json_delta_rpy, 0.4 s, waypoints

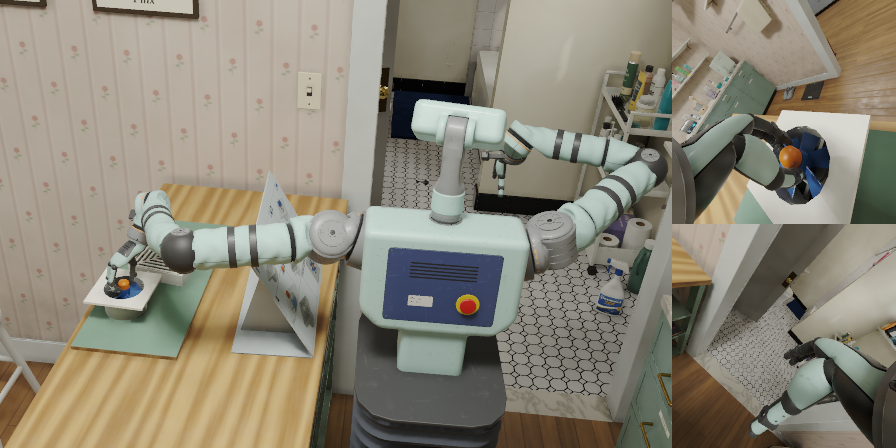R 445 -174 272, 0 0 -100, 100 0 0, 81, tips 13 -10 103, 18 89 104, 3 90 105. L 138 734 86, 1 0 -100, 83 -56 1, 30, tips 12 -18 104, 21 -61 105, 5 -61 105. Base. Camera -1337 172 1207, 85 3 -52, 7 -100 5

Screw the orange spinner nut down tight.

{"right": {"position": {"x": -0.8, "y": -0.5, "z": 0.1}, "rotation": {"roll": 0.1, "pitch": 0.0, "yaw": 0.0}, "thumb": {"thumb_x": 0.0, "thumb_y": 0.1, "thumb_z": 0.0}}, "left": {"position": {"x": -0.7, "y": 0.6, "z": 4.2}, "rotation": {"roll": 0.2, "pitch": 0.5, "yaw": 6.0}, "thumb": {"thumb_x": 0.1, "thumb_y": 0.2, "thumb_z": 0.0}, "middle": {"middle_x": 0.0, "middle_y": 0.0, "middle_z": 0.1}}}
